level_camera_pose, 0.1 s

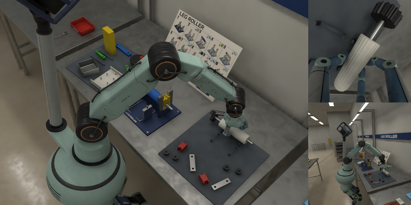R 358 1167 869, 18 97 17, 70 -25 67, 35, tips 0 -36 147, 14 15 142, -13 15 142. Base. Camera 2076, 0 75 66, 100 0 0
R590792467518597517570475567035t500500500i500500500m500500500 B500500500

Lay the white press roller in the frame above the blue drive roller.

R587782468518597517570475567020t500525491i490487493m510486492
